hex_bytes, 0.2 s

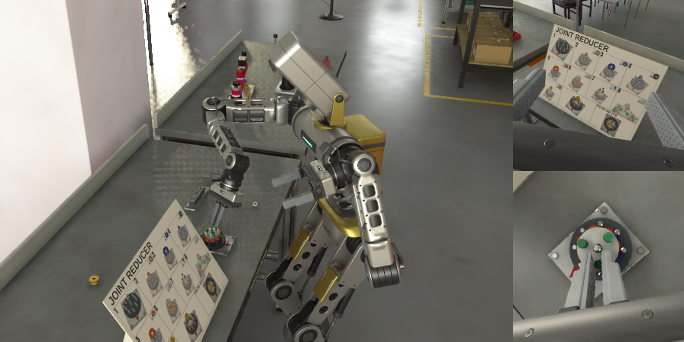R -113 1056 1482, -32 89 -32, -71 0 70, 9. L 74 741 1171, -93 29 -21, -18 10 98, 110. Base. Camera 1951, 1 50 86, 100 -2 0

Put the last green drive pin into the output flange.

7E68008317F97FF80CEF4800800800800800800000800800800
